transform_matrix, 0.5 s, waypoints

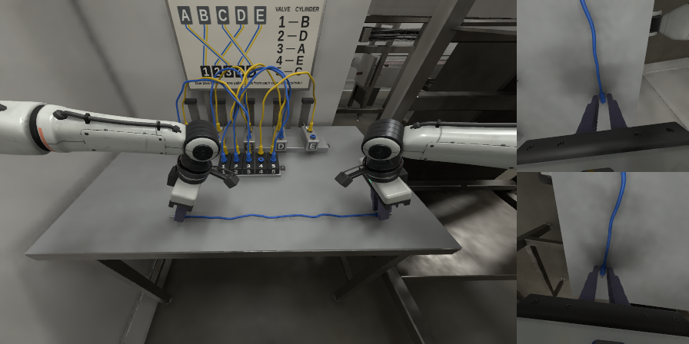R 433 -344 26, 0 -42 -91, 100 1 -1, 21. L 427 215 27, -1 42 -91, -100 0 1, 21. Base. Head 0 43. Camera 153 0 438, 73 0 -68, 0 -100 0
right matrix: -0.013 1.000 -0.001 0.433 0.906 0.012 -0.424 -0.344 -0.424 -0.007 -0.906 0.026; gripper: 0.021
left matrix: 0.002 -1.000 -0.008 0.427 -0.907 -0.005 0.422 0.215 -0.422 0.006 -0.906 0.027; gripper: 0.021
base: 0.000 0.000 0.000
head: 0.000 0.749

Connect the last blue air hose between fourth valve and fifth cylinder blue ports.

right matrix: -0.013 1.000 0.000 0.433 0.906 0.012 -0.424 -0.348 -0.424 -0.005 -0.906 0.017; gripper: 0.008
left matrix: 0.014 -1.000 -0.003 0.427 -0.906 -0.014 0.422 0.218 -0.422 -0.003 -0.906 0.018; gripper: 0.008
base: -0.001 0.000 -0.001
